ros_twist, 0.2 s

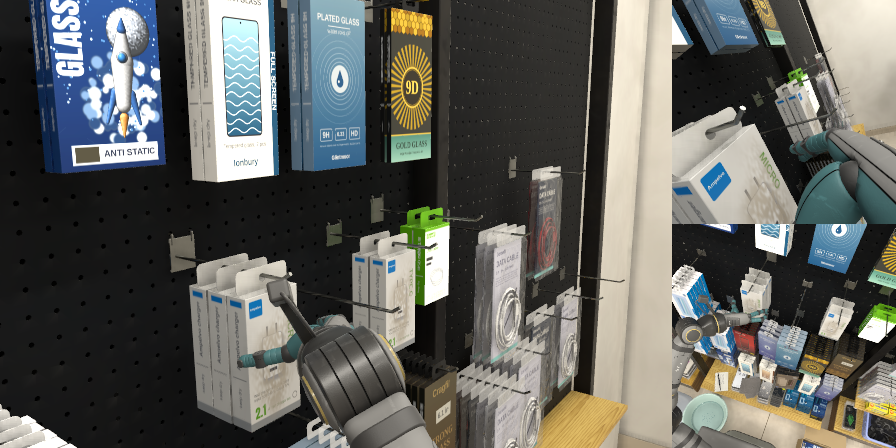R 552 88 1264, 94 -3 -33, -2 -100 3, 81, tips 13 -22 97, 17 99 99, 3 101 99. Camera 100 545 1510, 63 -76 -18, -77 -64 -2

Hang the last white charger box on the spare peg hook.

twist: {linear: {x: -0.154, y: -0.003, z: 0.000}, angular: {x: -0.04, y: -0.03, z: 0.00}}
gripper: {position: 0.081}
thumb: {thumb_x: 0.000, thumb_y: 0.000, thumb_z: 0.000}
index: {index_x: 0.000, index_y: 0.000, index_z: 0.000}
middle: {middle_x: 0.000, middle_y: 0.000, middle_z: 0.000}
